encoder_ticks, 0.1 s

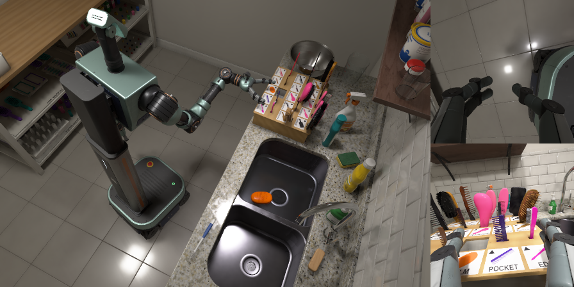R joints 25 -5 88 -90 -78 159, 590 -435 1060, 23 -97 0, -97 -23 -5, 126, tips 0 -74 146, 12 73 147, -12 73 147. L joints -13 8 33 0 -16 90, 132 352 385, 7 13 -99, -2 -99 -13, 32, tips 0 25 145, 12 -24 147, -12 -23 146. Torso joints 687. Base. Camera -427 -884 2193, 44 33 -84, 64 -77 4
2337,1993,3051,1028,1159,3858,126,0,-74,146,12,73,147,-12,73,147,1904,2139,2426,2051,1862,3073,32,0,25,145,12,-24,147,-12,-23,146,687,0,0,2048

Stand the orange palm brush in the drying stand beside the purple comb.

2346,1998,3062,1055,1156,3834,120,0,-66,146,12,65,147,-12,64,147,1904,2139,2426,2053,1863,3071,32,0,25,145,12,-24,147,-12,-24,146,688,0,0,2048
